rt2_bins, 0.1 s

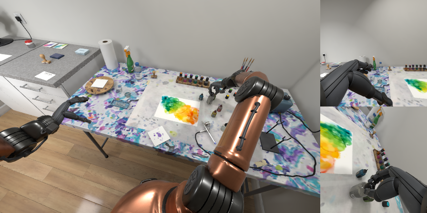R 437 -648 90, 0 0 -100, 100 -1 0, 14, tips 13 26 104, 20 51 105, 5 54 105, -8 35 47. L 479 56 284, 7 -79 -60, -92 18 -35, 81, tips 13 10 103, 18 -89 104, 3 -89 105, -11 -90 102. Camera 48 -37 678, 58 -32 -75, -48 -88 0

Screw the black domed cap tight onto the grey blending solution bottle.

0 128 129 128 128 129 96 254 128 128 128 128 128 128 128 128 128 128 128 128 128 128 128 128 128 128 0 128 128 128 128 128 128 128 128 128 128 128 128
